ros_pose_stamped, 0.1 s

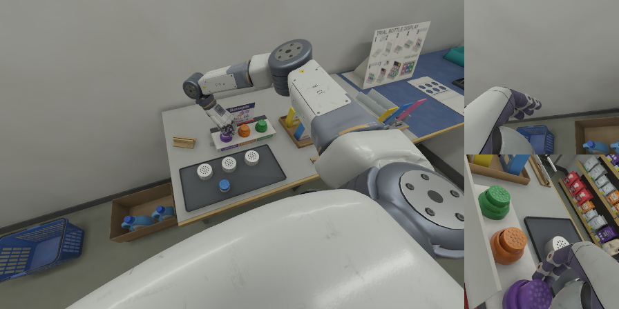R 543 -210 79, 0 0 -100, -81 -59 0, 32, tips 15 23 124, 24 71 126, 6 71 125, -10 42 56, -22 41 51. L 420 306 451, 0 0 -100, -93 -36 0, 96, tips 15 12 123, 21 -106 124, 4 -106 125, -13 -107 122, -28 -104 102. Base. Head -26 57. Camera 113 -31 600, 49 -24 -84, -44 -90 0
right_pose: {position: {x: 0.5435, y: -0.2102, z: 0.0789}, orientation: {x: 0.891, y: -0.455, z: -0.001, w: 0.001}}
right_gripper: {position: 0.0325}
right_thumb: {thumb_x: 0.0150, thumb_y: 0.0232, thumb_z: 0.1241}
right_index: {index_x: 0.0243, index_y: 0.0706, index_z: 0.1256}
right_middle: {middle_x: 0.0063, middle_y: 0.0708, middle_z: 0.1250}
right_ring: {ring_x: -0.0100, ring_y: 0.0420, ring_z: 0.0561}
right_little: {little_x: -0.0217, little_y: 0.0414, little_z: 0.0511}
left_pose: {position: {x: 0.4203, y: 0.3056, z: 0.4507}, orientation: {x: -0.825, y: 0.565, z: 0.002, w: 0.001}}
left_gripper: {position: 0.0960}
left_thumb: {thumb_x: 0.0150, thumb_y: 0.0120, thumb_z: 0.1231}
left_index: {index_x: 0.0211, index_y: -0.1057, index_z: 0.1242}
left_middle: {middle_x: 0.0040, middle_y: -0.1062, middle_z: 0.1253}
left_ring: {ring_x: -0.0126, ring_y: -0.1069, ring_z: 0.1215}
left_little: {little_x: -0.0282, little_y: -0.1044, little_z: 0.1022}
base: {forward: 0.0000, left: 0.0000, turn_left: 0.000}
head: {pan: -0.455, tilt: 0.995}

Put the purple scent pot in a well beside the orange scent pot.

right_pose: {position: {x: 0.5433, y: -0.2103, z: 0.0720}, orientation: {x: 0.891, y: -0.455, z: 0.000, w: 0.001}}
right_gripper: {position: 0.0179}
right_thumb: {thumb_x: 0.0166, thumb_y: 0.0404, thumb_z: 0.1197}
right_index: {index_x: 0.0226, index_y: 0.0607, index_z: 0.1235}
right_middle: {middle_x: 0.0058, middle_y: 0.0636, middle_z: 0.1230}
right_ring: {ring_x: -0.0105, ring_y: 0.0416, ring_z: 0.0566}
right_little: {little_x: -0.0211, little_y: 0.0407, little_z: 0.0518}
left_pose: {position: {x: 0.4201, y: 0.3056, z: 0.4507}, orientation: {x: -0.825, y: 0.565, z: 0.002, w: 0.001}}
base: {forward: -0.0001, left: -0.0002, turn_left: 0.000}
